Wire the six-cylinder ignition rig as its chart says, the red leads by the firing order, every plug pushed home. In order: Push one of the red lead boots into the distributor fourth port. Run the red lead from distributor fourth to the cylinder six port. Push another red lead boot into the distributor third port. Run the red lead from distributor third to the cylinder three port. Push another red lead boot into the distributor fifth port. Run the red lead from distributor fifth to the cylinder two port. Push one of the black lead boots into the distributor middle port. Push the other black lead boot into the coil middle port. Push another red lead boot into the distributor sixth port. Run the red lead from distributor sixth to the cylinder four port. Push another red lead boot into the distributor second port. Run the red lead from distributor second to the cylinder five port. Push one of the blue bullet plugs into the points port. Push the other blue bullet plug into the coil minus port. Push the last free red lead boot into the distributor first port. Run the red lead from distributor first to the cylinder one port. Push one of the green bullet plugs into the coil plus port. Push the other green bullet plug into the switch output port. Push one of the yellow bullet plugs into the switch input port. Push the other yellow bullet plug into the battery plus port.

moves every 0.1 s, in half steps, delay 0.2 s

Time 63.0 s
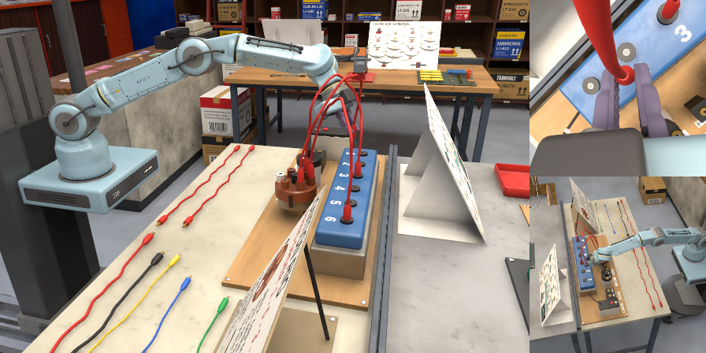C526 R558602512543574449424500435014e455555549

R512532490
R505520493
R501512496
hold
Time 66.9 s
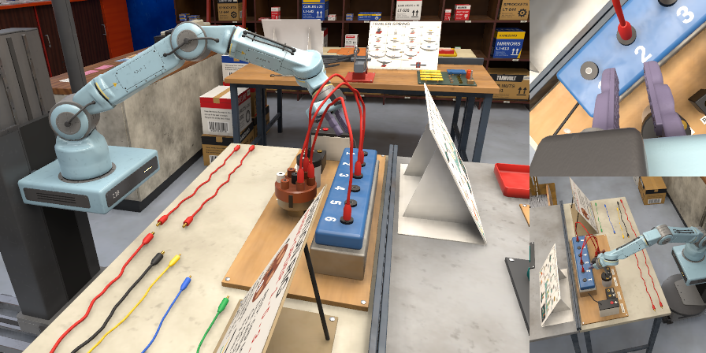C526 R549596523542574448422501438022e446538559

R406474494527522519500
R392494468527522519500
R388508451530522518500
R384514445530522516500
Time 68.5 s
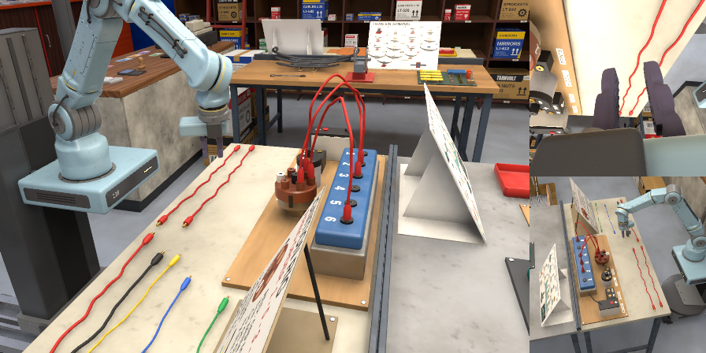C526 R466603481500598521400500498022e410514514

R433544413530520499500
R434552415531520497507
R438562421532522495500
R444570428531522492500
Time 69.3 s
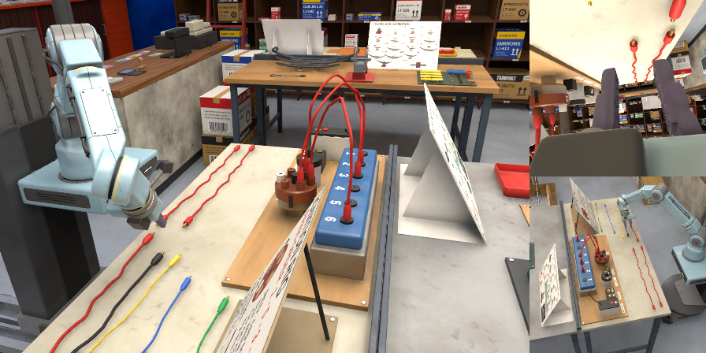C526 R439627447520577560405500531030e400542475

R500540500
R500524500
R500512500500500500500
hold
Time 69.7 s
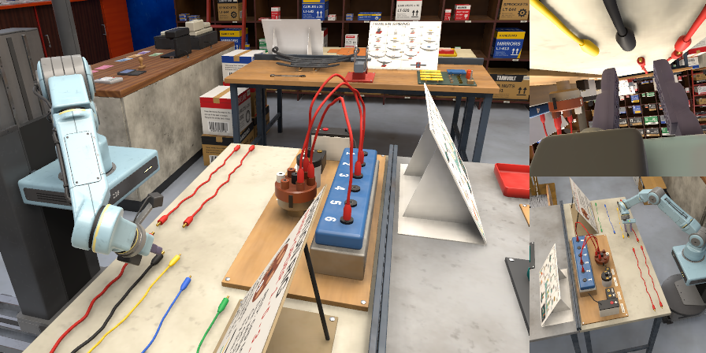C526 R438639445527570566407500538030e399551469

R500500500
hold
R502500501499500502495
R502502505492498503500
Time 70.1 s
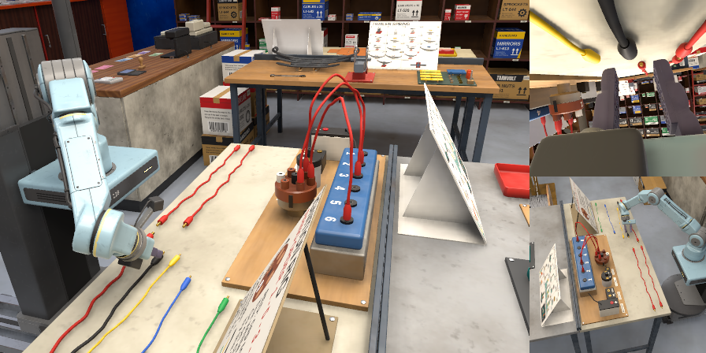C526 R438639445527570566407500538030e399551469

R502504511485496505494
R501506513483494506500
R502512511485494507500
R502520507490498505500
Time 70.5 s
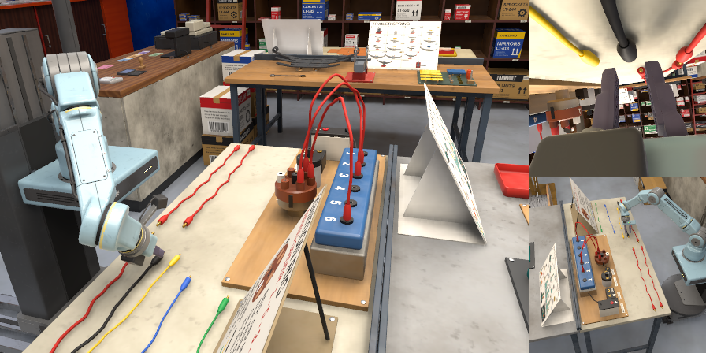C526 R438640447523577560406500535023e401547473

R501522503
R499518502
R500510500
R500504500
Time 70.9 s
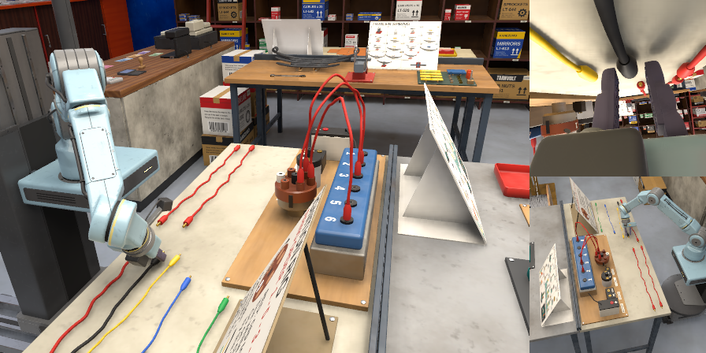C526 R439645448520580557406500534023e403547474

hold
R500500500500500500477
hold
R500500500
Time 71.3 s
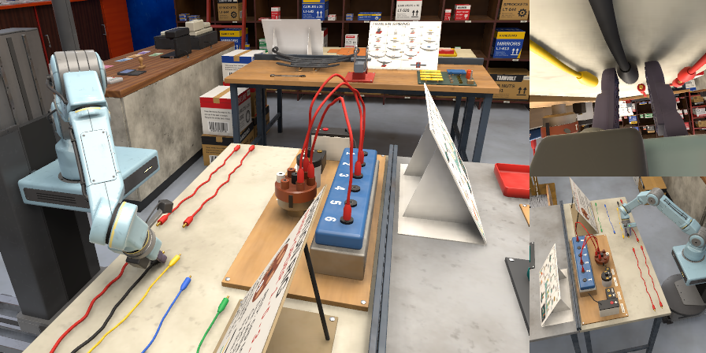C526 R439645448520580557406500534022e403548473

hold
hold
hold
R500488500498498499500
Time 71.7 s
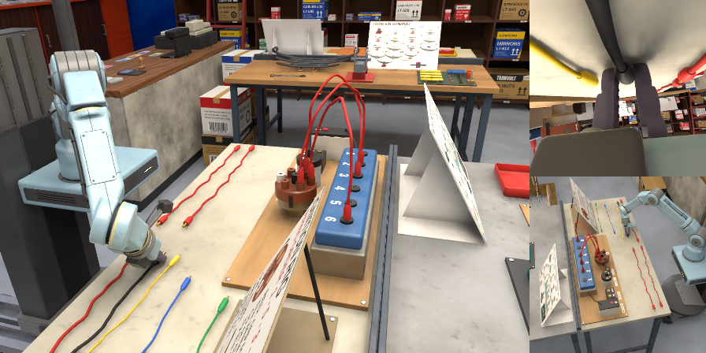C526 R439645448520580557406500534014e403548473

R499476502496496500500
R501458513490492505500
R506450530483486506500
R514454559474480507500
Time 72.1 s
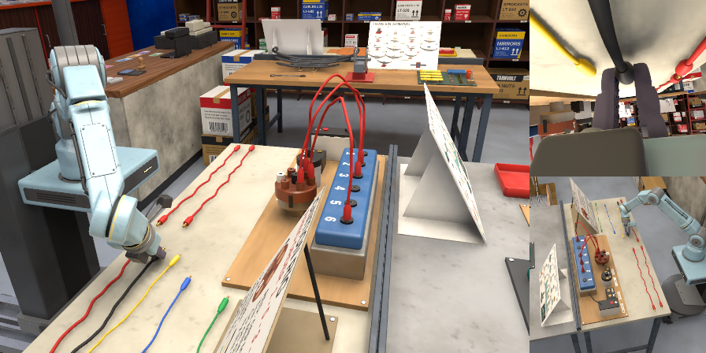C526 R439640449518582554405500531014e404543477

R518468584469476508500
R524478605467472507500e525420599
R525486610466474506500
R528488613464474504500
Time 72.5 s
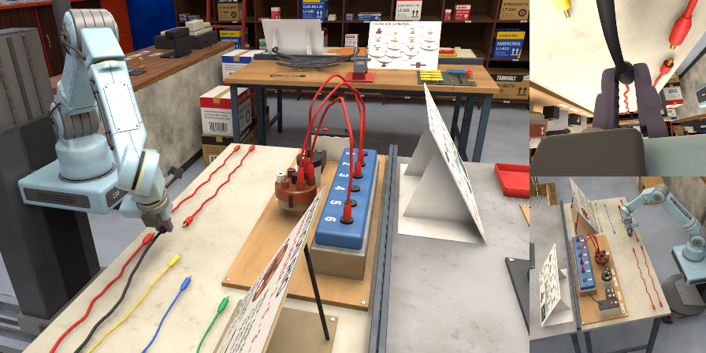C526 R442633466506593537401500514014e409526495

R529486616465474502500
R527486609468476501500
R531482606468474499500
R536470591467476496500e500466603
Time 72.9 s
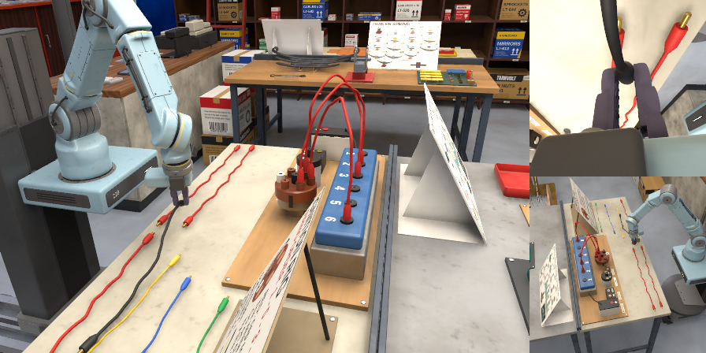C526 R448630491499599512400500494014e413513519

R544456576468476494500e486468593
R552440560471476493500e480470587
R560424544471476493500e477474583
R572420529469476491500
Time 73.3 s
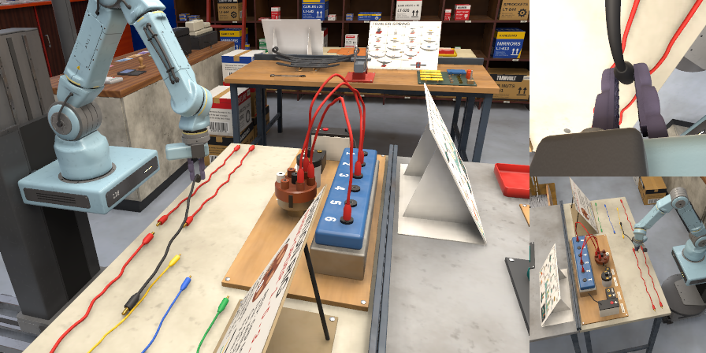C526 R458620508503599488403500476014e411506540

R582426514468476488500
R596436494467474485500
R608450474467474485500
R615462460470474484500
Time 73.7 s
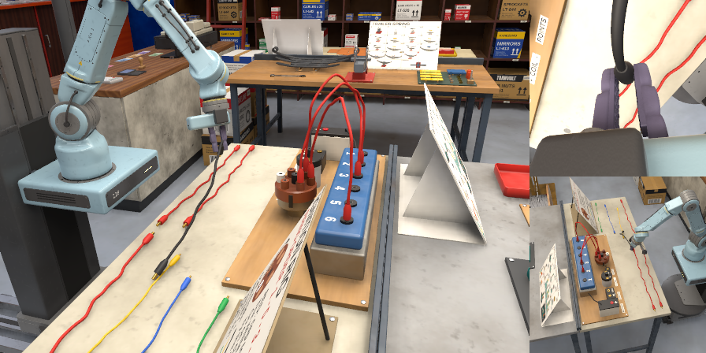C526 R476604511516593467410500457014e410504553

R615466456471474481500
R608476453470474478500
R596492455472474479500
R578512457474476479500
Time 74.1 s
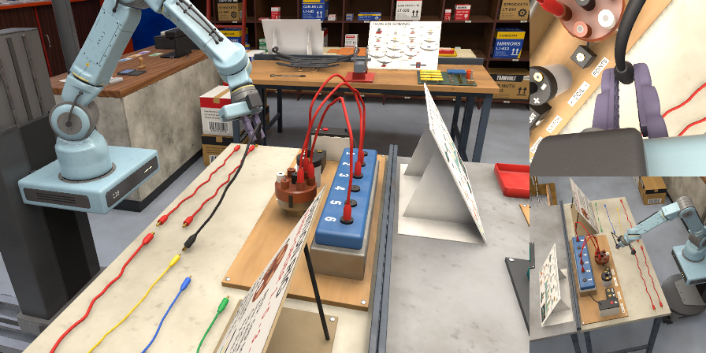C526 R500597502536580452420500440014e420511556

R559530458476478478500
R542540467483482483500
R526540476489488489500
R515534482494494493500
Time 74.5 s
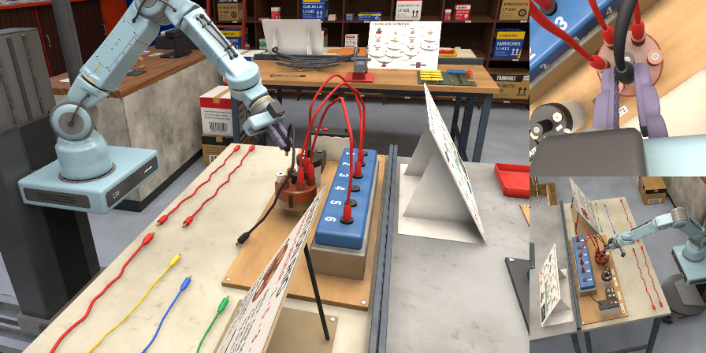C526 R514602494555565447431500428014e433522562

R507524492
R500512494
R499506497
hold
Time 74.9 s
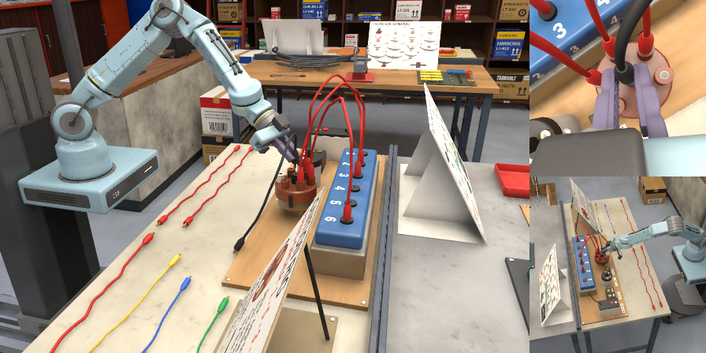C526 R517607492558562447433500426014e438528565

hold
hold
hold
R501508498497500497500
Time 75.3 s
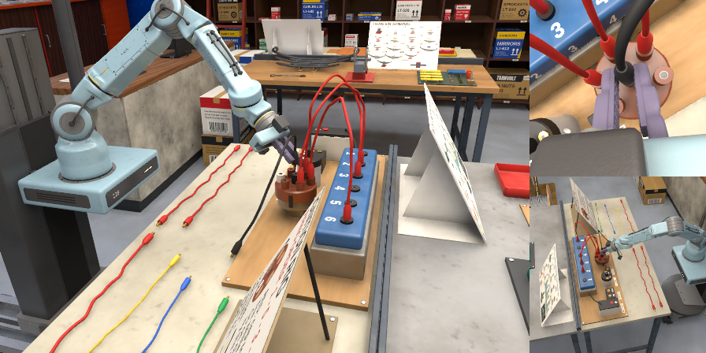C526 R517607492558562447433500426014e438528564

R503510497493500491500
R503510499
R500508500497500497500
R499514497
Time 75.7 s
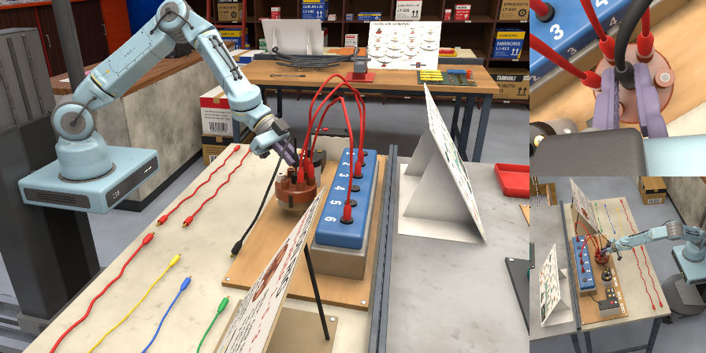C526 R517609491560558445433500426014e441533570

R502520501
R500524500
R500528500
R500532500
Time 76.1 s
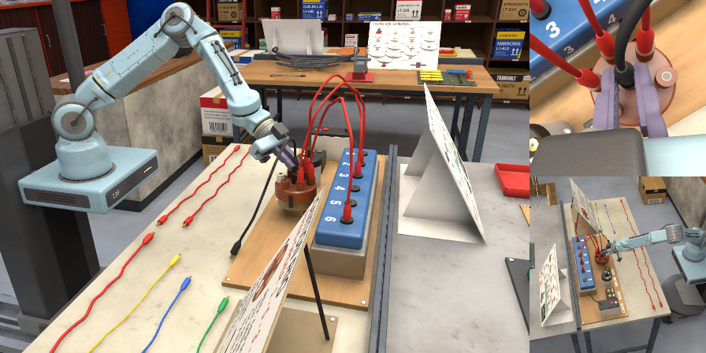C526 R517612491561557445433500426014e443536571

R500536500
hold
R500522500
R500508500
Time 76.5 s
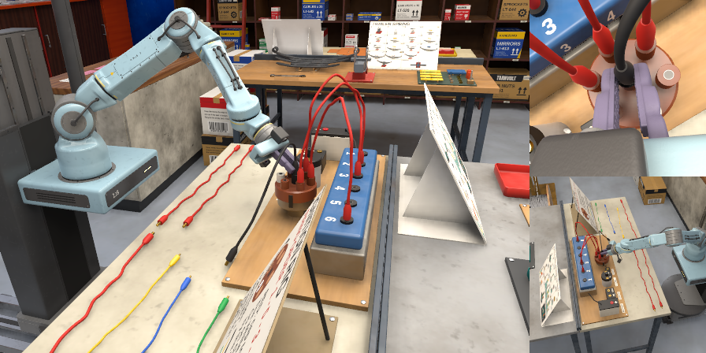C526 R517613491562555444433500426014e445539573

R500496500
R500494500
hold
hold
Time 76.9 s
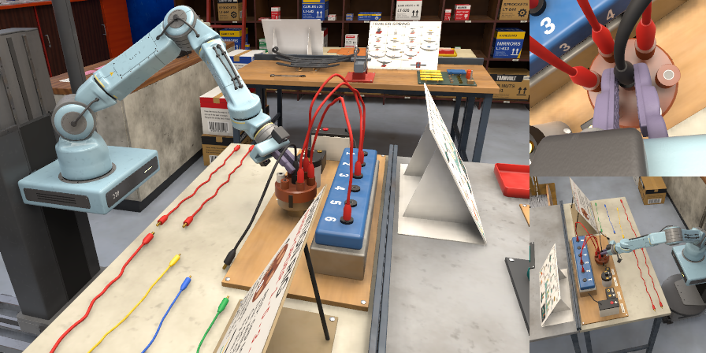C526 R517613491560558445433500426013e444537571

R499494502498500499510
R499494502498500499508
hold
hold
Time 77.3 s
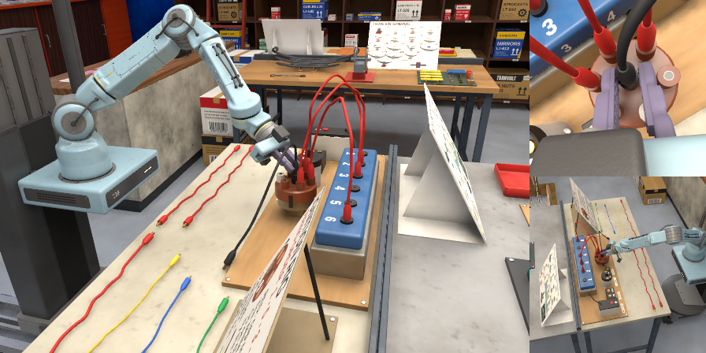C526 R517613491561557445433500426024e443536571

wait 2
R499498502
R495494507
R488486515
R479474522502498501500
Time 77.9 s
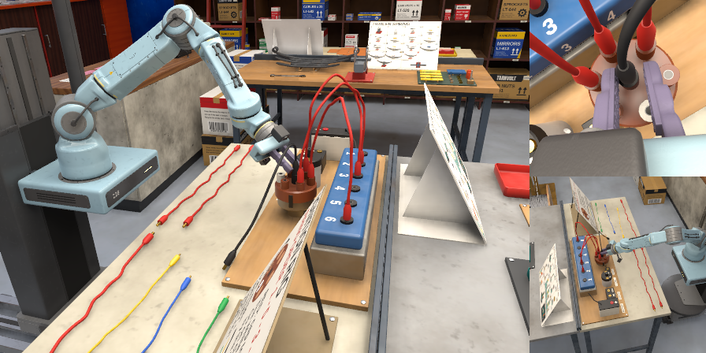C526 R517612492561557445433500426022e443536572

R468460533505494504500
R461454536507490509500e437424485
R464464527508486512500e440428460
R472480513510484514500e446436435
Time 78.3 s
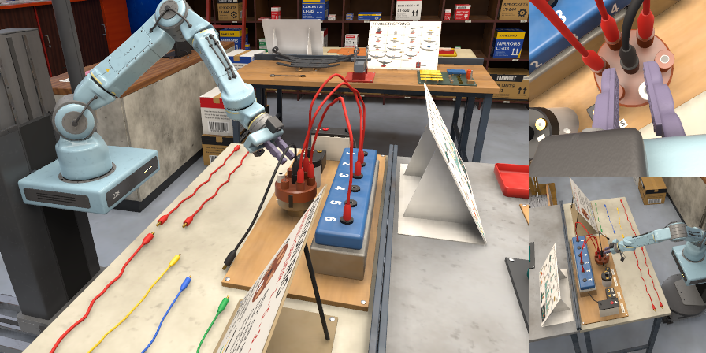C526 R511605498561560448435500424022e433525572

R474488505510484514500
R473486505510484512500
R474490501508486512500
R479498494507488511500
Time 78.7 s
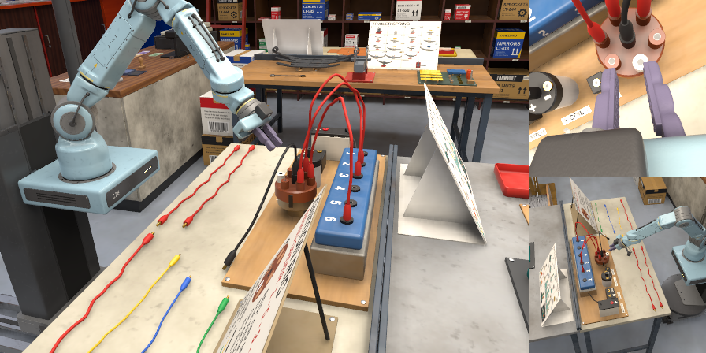C526 R505601501560569459444500417022e422512557

R482502491507490511500
R481502488505490510500
R481500488505490508500
R482504491505490508500
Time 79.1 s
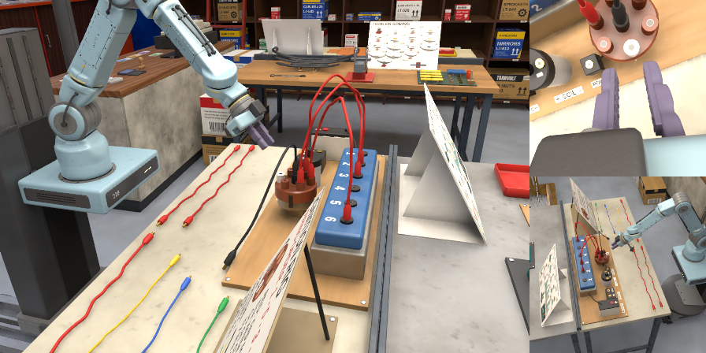C526 R500600499557576468452500413022e413507538

R481504488505490510500
R476506489506486513500
R472506483507484515500e468506432
R467506475507484515500e468508439
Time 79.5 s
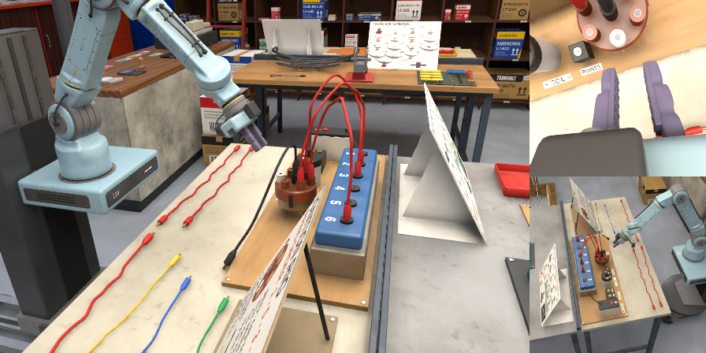C526 R496600497553581475459499409022e406507523

R468508477506482517500e471512442
R466512470507478522500e474518439
R462520454506472530500e478532423
R461526438506466534500e488546414
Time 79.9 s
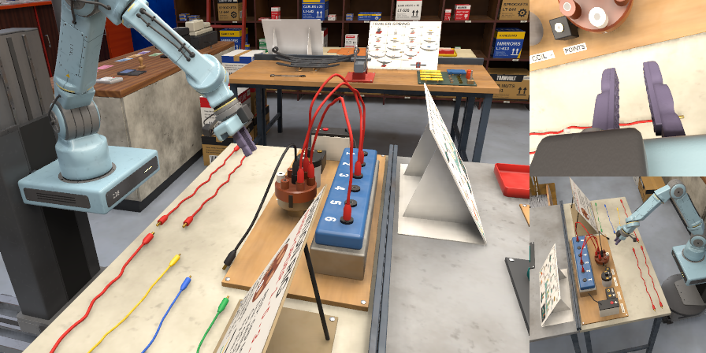C526 R489602492545588486471499404022e399510510

R470530427505462538500e508556422
R480532422502462539500
R485534422500464539500
R485534420496464539504
